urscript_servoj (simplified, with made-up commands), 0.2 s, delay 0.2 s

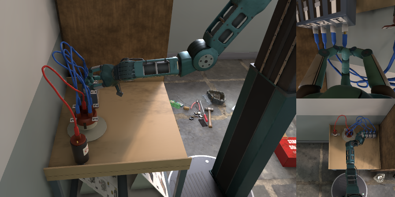R joints 8 23 62 -54 -69 -2, 637 -221 149, 78 -50 -37, 62 63 46, 2, tips 0 -11 150, 3 2 144, 12 -7 130. Torso joints 838. Base. Camera 659 632 705, -26 -74 -62, -96 29 5
servoj([0.1434, 0.4059, 1.0860, -0.9339, -1.2097, -0.0266])
rq_move(251)
set_thumb([0.000, -0.011, 0.150])
set_index([0.003, 0.002, 0.144])
set_middle([0.012, -0.007, 0.130])
set_torso([0.838])
set_base([0.000, 0.000, 0.0000])

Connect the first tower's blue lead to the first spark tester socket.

servoj([0.1438, 0.4066, 1.0816, -0.9341, -1.2072, -0.0228])
rq_move(236)
set_thumb([0.000, -0.018, 0.149])
set_index([0.014, 0.008, 0.152])
set_base([0.000, 0.000, 0.0001])
